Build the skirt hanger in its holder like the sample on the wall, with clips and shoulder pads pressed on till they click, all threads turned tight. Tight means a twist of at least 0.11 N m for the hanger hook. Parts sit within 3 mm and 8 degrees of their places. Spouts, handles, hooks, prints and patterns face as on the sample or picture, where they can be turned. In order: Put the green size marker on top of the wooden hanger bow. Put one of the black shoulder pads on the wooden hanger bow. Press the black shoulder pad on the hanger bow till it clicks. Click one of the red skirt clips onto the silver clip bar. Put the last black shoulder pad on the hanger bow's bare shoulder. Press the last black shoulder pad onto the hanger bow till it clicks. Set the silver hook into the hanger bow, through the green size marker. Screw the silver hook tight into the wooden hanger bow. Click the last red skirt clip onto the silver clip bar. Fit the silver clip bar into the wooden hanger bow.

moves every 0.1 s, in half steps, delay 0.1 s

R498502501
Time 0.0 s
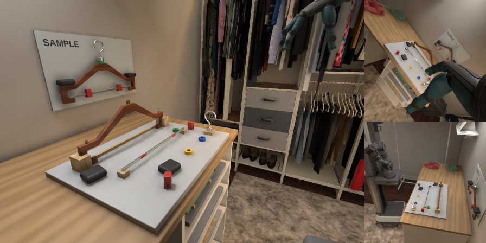C519 R576493371500600500405500530080t513490603i518589604m503590605e583467293

B501497499
B504487495
B508474489
R498506507 B511461483
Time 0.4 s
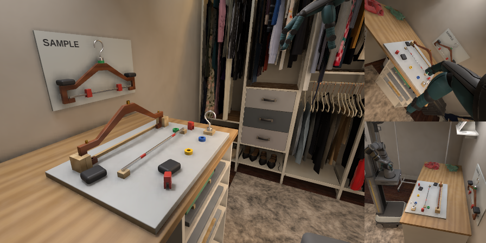C519 R576492373500600501405500531080t513490603i518589604m503590605e583467294

B514450479
B516442476
B518437474
B518434473
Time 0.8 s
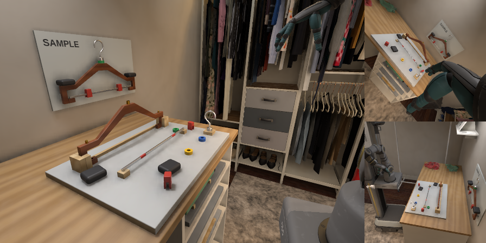C519 R583493396500600500407500537080t513490603i518589604m503590605e585467314

B518435473
B517438474
B515445477
B512454481
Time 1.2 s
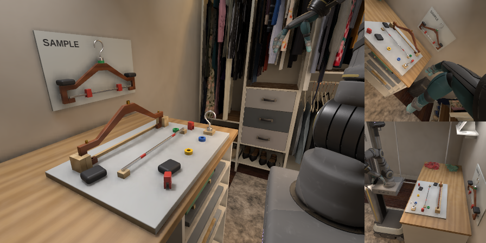C519 R594493422500600500410500544080t513490603i518589604m503590605e589467341

B509466486
B506479491
hold
hold
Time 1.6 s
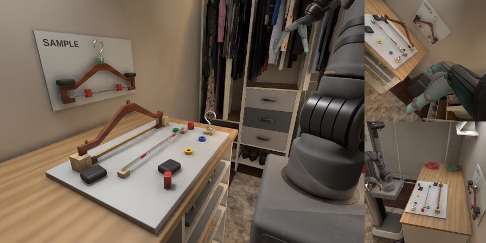C519 R600493435500600500412500547080t513490603i518589604m503590605e593467356

hold
hold
hold
R498500501
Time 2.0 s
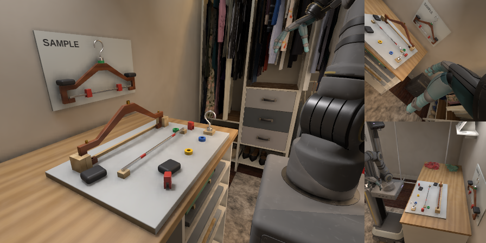C519 R600493434500600500412500547080t513490603i518589604m503590605e593467356

R498490501e501488502
R498472501e501470502
R498454501e502454501
R498442501e505448503
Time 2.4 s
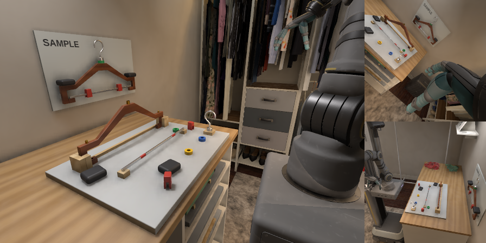C519 R600490434500600500412500547080t513490603i518589604m503590605e593465356

R498440501e505448503
R498446501e503448503
R496460501e498446499
hold
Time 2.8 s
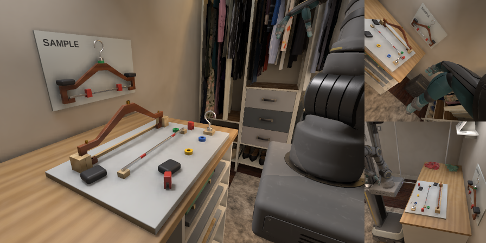C519 R600479434500600500412500547080t513490603i518589604m503590605e593456357

hold
R498502501
hold
hold
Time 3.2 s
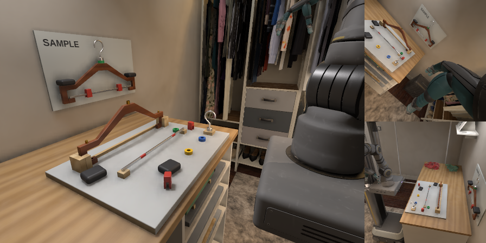C519 R600478434500600500412500547080t513490603i518589604m503590605e593452356

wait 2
R491508507500498500500
R478520518498490499500
R454540537496480499500
R424562556495468497500
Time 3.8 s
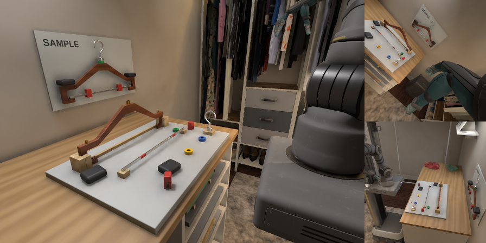C519 R598479436500600500410500544080t513490603i518589604m503590605e593452357

R389584570495458497500
R351604576495448497500
R314618572497440497500e506550604
R280630559499436498500e486562616
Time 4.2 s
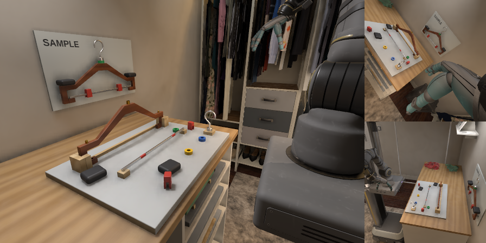C519 R579493447502600496402503520080t513490603i518589604m503590605e597456368

R253638537502432499500e464572618
R237640508502432501500e438578613
R234638476503434503500e419580599
R247630447504440505500e408580579
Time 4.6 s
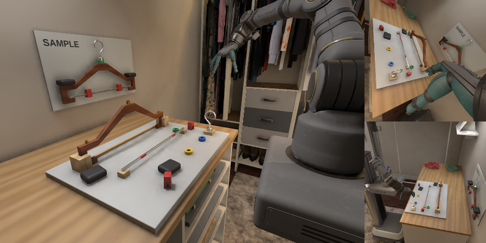C519 R539516453504600497402504481080t513490603i518589604m503590605e592468387

R273616430504448507500e408574558
R313598423504458507500e418564541
R359574431502468508500
R407550449502478506500
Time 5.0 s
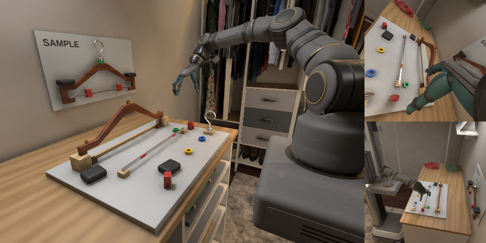C519 R502535442502600499412501453080t513490603i518589604m503590605e577481399

R453526472
hold
hold
R500502500
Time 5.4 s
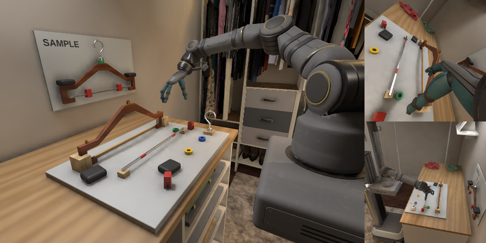C519 R493539437500600500415500447080t513490603i518589604m503590605e571486401

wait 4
R500504500
hold
hold
hold
R502526499t500501501i500499501m500498500
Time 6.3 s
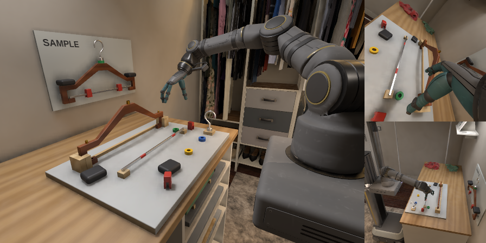C519 R493539437500600500415500447080t513490603i518589604m503590605e571486401

R502554499t500507501i500493501m500493500
R502590499t500511501i500488501m500488500
R500610500t500514501i500489500m500488500
R500604500t500513500m500488500
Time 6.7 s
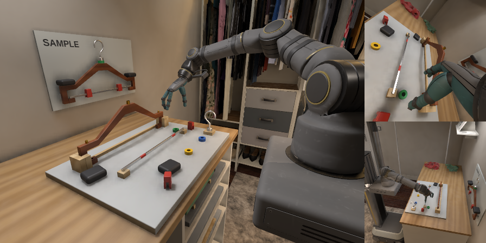C519 R493549437500600500415500447070t513497604i518579607m503581605e571488402

R500584500t500512500i500493499m500488500
R500550500t500510500i500489500m500488500
Rt500512499i500492500m500496499
Rt500501500i500499500m500499500
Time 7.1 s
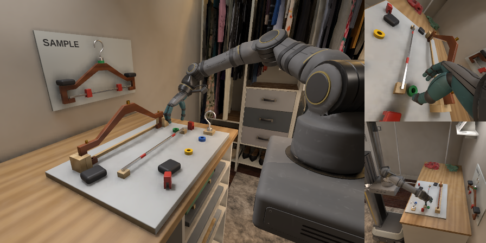C519 R493562437500600500415500447044t513511605i518569606m503567605e571494405

Rt500501500i500498500m500498500
Rt501511498i500490498m500494499
Rt500501500i500498500m500498500
Rt500509498i500494499m500497499
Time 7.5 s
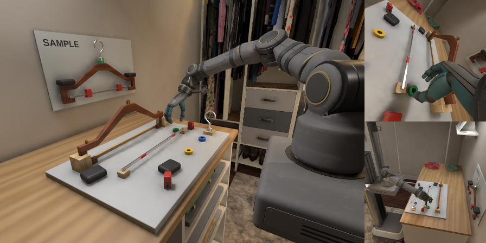C519 R493562437500600500415500447032t513518604i518562605m503564605e571494405

Rt499494501i500503501m500501501
hold
Rt500494501
hold
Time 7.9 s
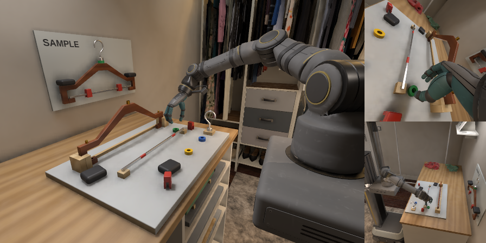C519 R493562437500600500415500447035t512516604i518563605m503564605e571494405

R498504501i500501500
R499516502
R497532503
R499544504
R499548504
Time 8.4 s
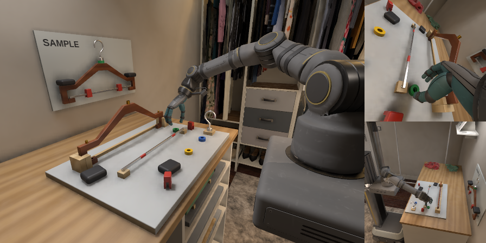C519 R493565437500600500415500447038t513514604i518565606m503565605e570496405

R499544502
R498538501
R500526500
hold
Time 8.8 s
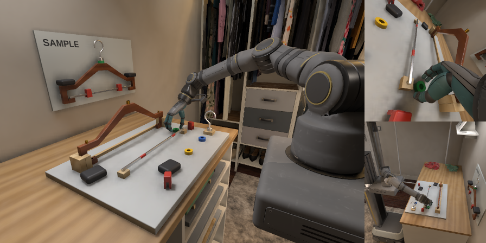C519 R493572437500600500415500447038t513514604i518565606m503565605e569500406

hold
R500504500t500503500i500497500m500497500
Rt500505500i500494500m500495500
Rt500505500m500495500
Rt500505500i500494500m500495500
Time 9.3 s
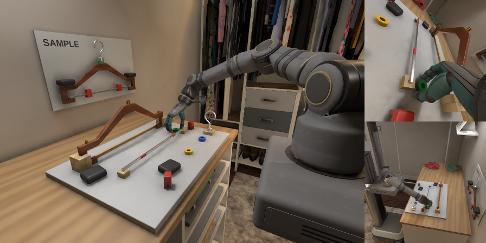C519 R493573437500600500415500447034t513516604i518563606m503562605e569500406

Rt500504500i500494500m500495500
Rt500504500i500493500m500495500
Rt500504500i500493500m500494500
Rt500499500i500492499m500499500
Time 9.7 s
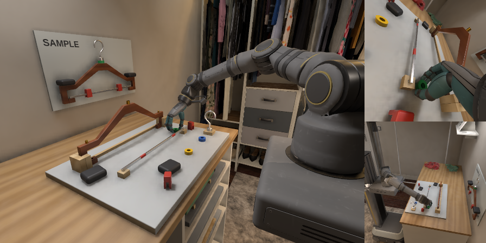C519 R493573437500600500415500447024t513521605i518558606m503557606e569500406

Ri500491499
Rt500503499i500496499m500498499
Rt500510498i500495498m500496498
Rt501514497i499494498m500495499
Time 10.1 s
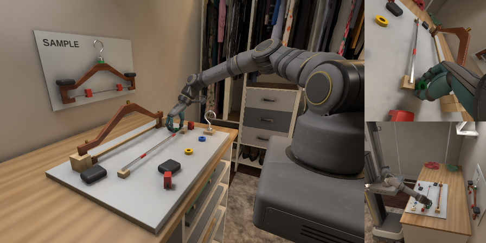C519 R493573437500600500415500447023t513519605i518553606m503556606e569500406

Rt501514497i499492498m500495499
Rt501509498i499494498m500496499
Rt500509498
Rt500511498i500493498m500495498
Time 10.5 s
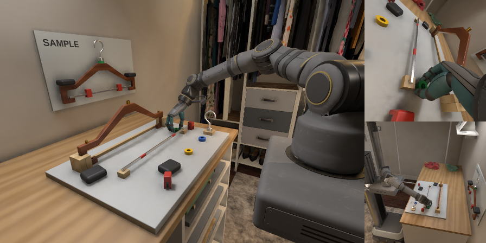C519 R493573437500600500415500447019t513522604i518553606m503555606e569500406

Rt500509498i500495498m500496498
hold
R500500500m501496499
R498482501498508499500i500495499
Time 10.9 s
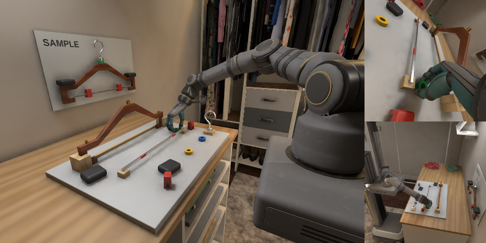C519 R493573437500600500415500447020t513522605i518553605m503555605e569500406

R496458499496516499500e515470494
R486430494494528500500
R475412484492536500500
R455404471489542499500
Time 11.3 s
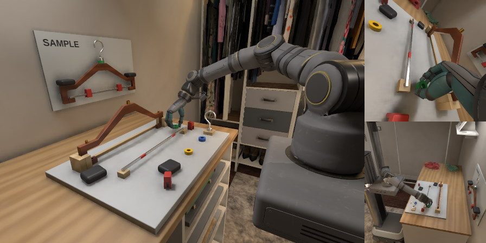C519 R492567437500600498411499454019t513522605i518553605m504555606e571497405

R437408461487544499500
R425414452487546499500t500510498i499494499m500495498
R418418450488546501500t500511497i499494498m500494498
R417420448488546501500t500508498i499496499m500495498
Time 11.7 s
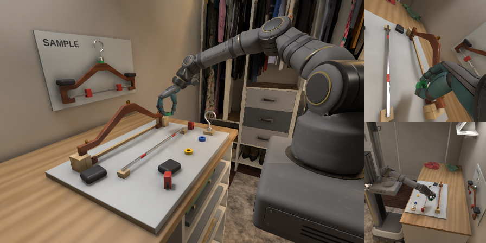C519 R483551431500600492403498477019t513522605i518553606m504555606e569485401

R417420448488546501500t500510498i500495498
R417422448487546499500t500509498i500496499
R420426450487546499500
R422436451488546501500
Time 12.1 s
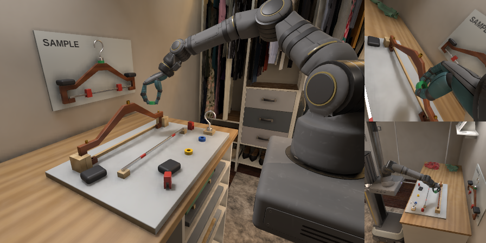C519 R469537422497599485400497505019t513522605i518552605m503555606e563476393

R428450456488546501500
R440472463488544501500
R453492472490540501500
R470514481492532500500
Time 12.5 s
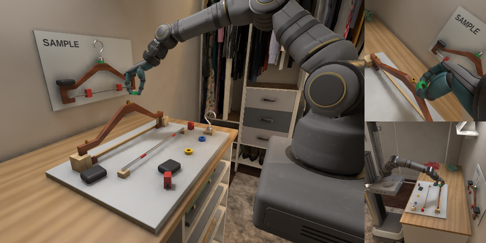C519 R456527414492598480405498531019t513522605i518552606m503555606e555470384

R485526490494524500500
R495526497
R500516500500508500500
R500506500500502500500
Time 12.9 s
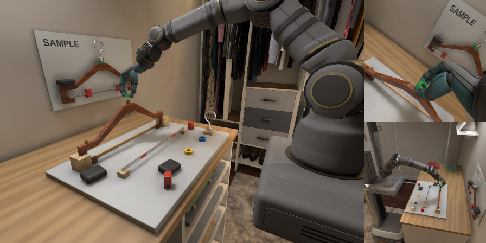C519 R452530412488597477411500546019t513522605i518552606m503555606e552469381

R500502500
hold
hold
hold
R498508501
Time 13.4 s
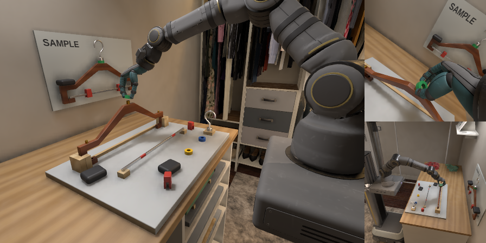C519 R452530412488597477412500547019t513522605i518552606m503555606e551469380

R496512501
R496514501
R498512501
R499510498
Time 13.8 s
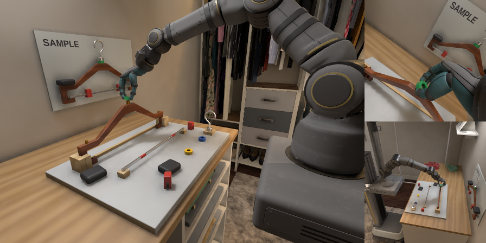C519 R452532412488597477412500547019t513522605i518552606m503555606e551470381

R499508496
R498506494
R496506495
R496506493504500499500t501511498i499495499m500495498
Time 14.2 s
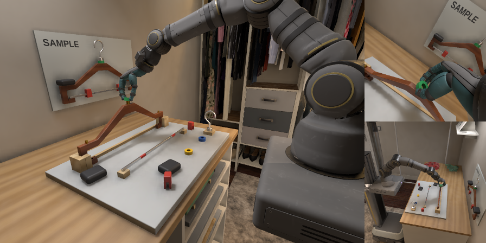C519 R451532411488597477412500547019t513522605i518552606m503555605e551470381

R496506495508500498500t501509498i499496499
R498506494515500494500
R498506494520500490500
R497508497527500486500
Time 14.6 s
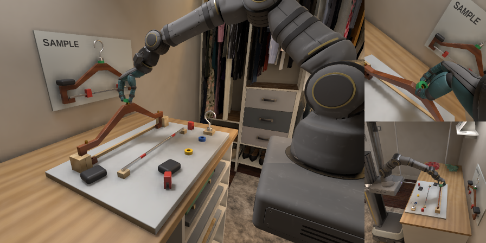C519 R451533410490598482412500547019t513522605i517552606m503554605e550469379

R498508499527500484500
R500508500522500488500
R500504500
hold
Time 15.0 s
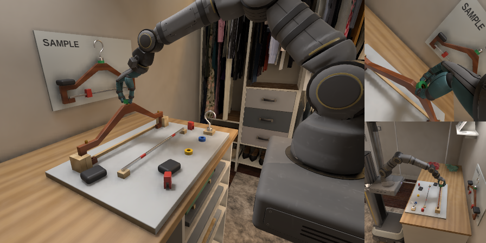C519 R451534410498600496411500546019t513522605i517553606m503554605e546468373

hold
hold
R500506500504500499500
R500508500505500496500t500507498i500497499m501497498
R500508500t500502500i500499500m500499500
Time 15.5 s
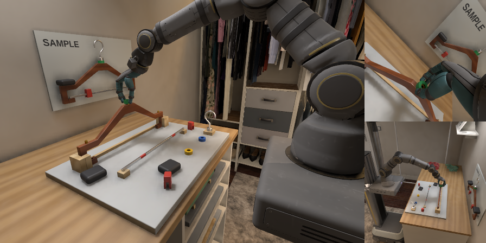C519 R451534410498600498411500547019t513522605i517553606m503554605e546467373

Rt500499500i500501500m500501500
Rt500499500i500501500m500501500
Rt500498500i500502500m500502500
Rt500498500i500503500m500503500
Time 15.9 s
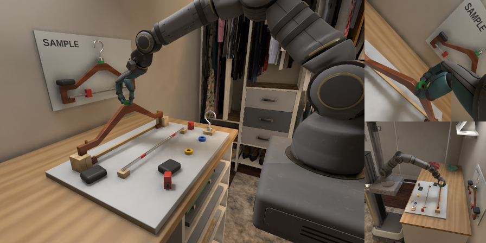C519 R451535410500600500411500547022t513520605i518554606m503556605e545468372

Rt500495500i500507500m500505500
Rt500497500i500507500
Rt500499500
hold
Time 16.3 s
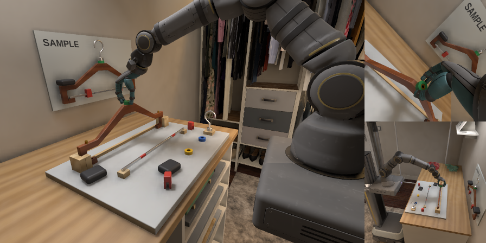C519 R451535410500600500411500547030t513517605i518559606m503560605e545468372

R500500500
R501488498
R500476492500496500500t499499500m500502500
R498480478502488499500t499493500i500506500m500507500
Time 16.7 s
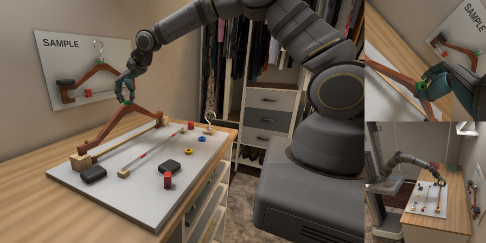C519 R451534410500600500411500546032t513517605i518562606m503561605e545467372

R494494464500478500500t499488500i500512500m500512500
R492514448500468500500t500484500i500517500m500516500
R489526437500460500500t500487500m500513500
R487532429500454500500i500507499
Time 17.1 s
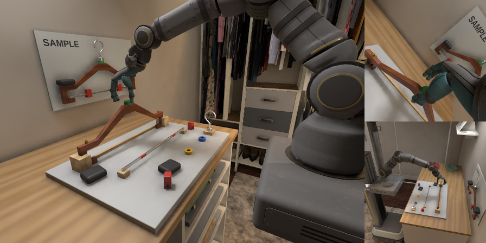C519 R450533404500600500406500534057t512505605i518575606m503574606e546466372

R488532425500452500500
R488532427500452500500
R488532427498454501500e499518527
R487532429498454501500e495522528
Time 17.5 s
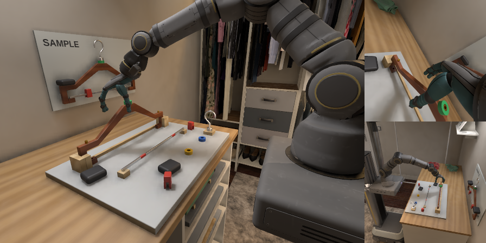C519 R448538391500600501400500507068t512499605i518579605m503580605e547468374

R489532428498454501500e491526527
R489532428500454500500e487528522
R489534428500454500500
R487534431500454500500
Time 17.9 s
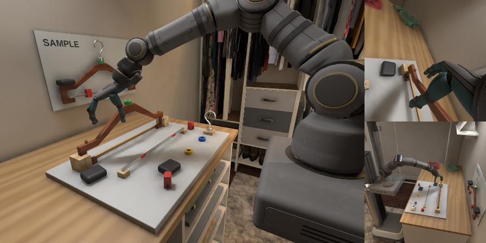C519 R446543379500600500402500480068t512499605i518579605m503580605e545472379

R487536431498454501500
R488536435498452501500
R489540437500452500500
R490544442500454500500
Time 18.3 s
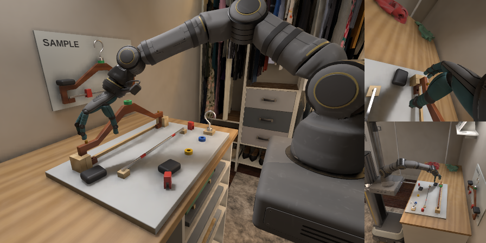C519 R443549367500600500411500454068t512499605i518579605m503580605e541479382

R491548446500454500500
R494550454498456501500
R494552464500458500500
R496548476500466500500
